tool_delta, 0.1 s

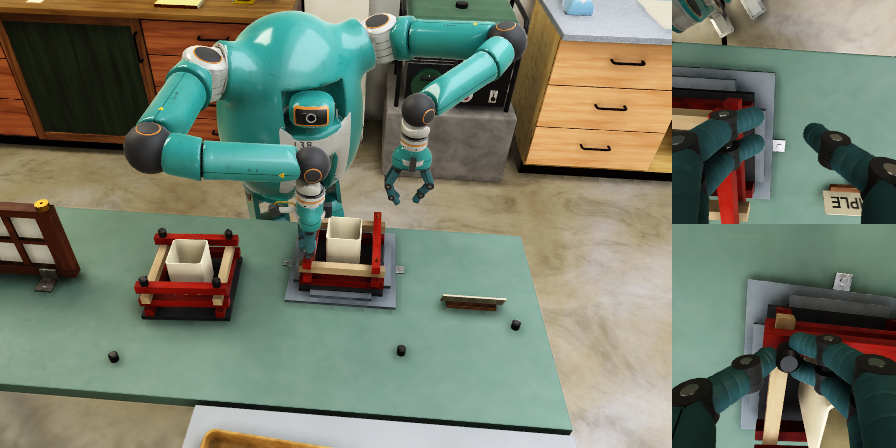R -51 816 866, -5 100 6, -9 -6 99, 7, tips 0 -12 144, 12 12 145, -12 12 145. L 182 796 1033, -1 100 0, 100 1 -7, 29, tips 0 24 145, 12 -23 147, -12 -23 147. Base. Camera 945, 1 65 76, 100 -1 0

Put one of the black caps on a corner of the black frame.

R500500507500500500493t500511495i500490496m500491496 L500500500500500500501t500500500i500500500m500500500 B500500500
